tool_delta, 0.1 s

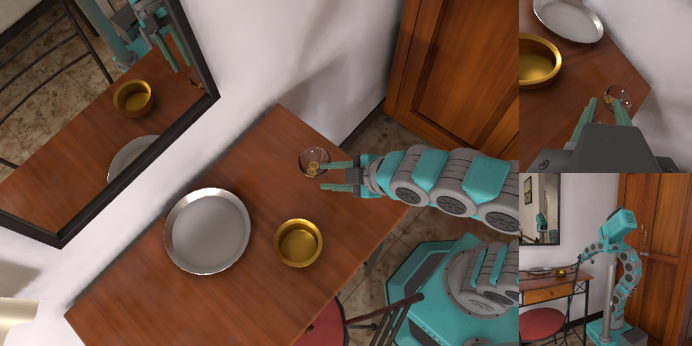R 8 865 358, -65 69 32, 5 -39 92, 31. Camera 1687, -14 91 39, 99 16 0

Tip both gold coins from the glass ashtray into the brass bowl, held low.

R499501529500500500500
